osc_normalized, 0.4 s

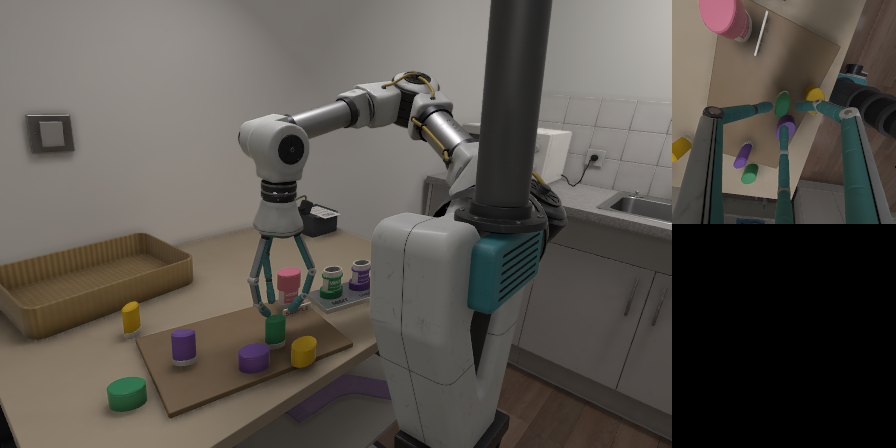R 380 -27 104, 0 0 -100, -94 33 0, 39, tips 0 -26 199, 23 13 200, -22 13 199. Camera -140 418 497, 62 -71 -32, -74 -67 6

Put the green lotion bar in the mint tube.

[0.001, 0.001, -0.087, -0.003, -0.004, -0.001, 0.54, 0.000, 0.000, 0.000, 0.000, 0.000, 0.000, 0.000, 0.000, 0.000]
